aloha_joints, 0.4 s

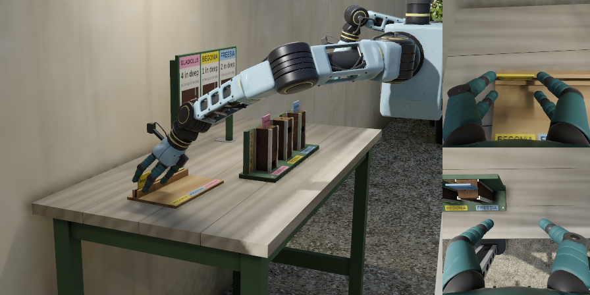R joints 90 104 -71 136 -84 90 -58, 350 -370 239, 26 0 -97, 0 -100 0, 70, tips 19 -43 131, 19 43 131, -19 92 115, -19 -92 115. L joints 93 58 -120 79 -104 27 -59, 640 383 50, 61 -4 -79, -7 -100 0, 64, tips 18 40 131, 19 -40 131, -19 -40 131, -19 40 131. Torso joints 700. Base. Camera -152 1672 498, 40 -88 -24, -91 -42 0
[1.616, 1.005, -2.102, 1.379, -1.812, 0.479, -1.026, 0.57, 0.018, 0.040, 0.131, 0.019, -0.040, 0.131, -0.019, -0.040, 0.131, -0.019, 0.040, 0.131, 1.572, 1.819, -1.245, 2.372, -1.474, 1.575, -1.004, 0.63, 0.019, -0.043, 0.131, 0.019, 0.043, 0.131, -0.019, 0.092, 0.115, -0.019, -0.092, 0.115, 0.700, 0.000, 0.000, 0.000]

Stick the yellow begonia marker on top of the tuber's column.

[1.612, 1.003, -2.103, 1.376, -1.814, 0.475, -1.023, 0.51, 0.018, 0.034, 0.131, 0.019, -0.034, 0.131, -0.019, -0.041, 0.131, -0.019, 0.040, 0.131, 1.572, 1.819, -1.245, 2.372, -1.474, 1.575, -1.004, 0.63, 0.019, -0.044, 0.131, 0.019, 0.043, 0.131, -0.019, 0.092, 0.115, -0.019, -0.092, 0.115, 0.700, 0.000, 0.000, 0.000]
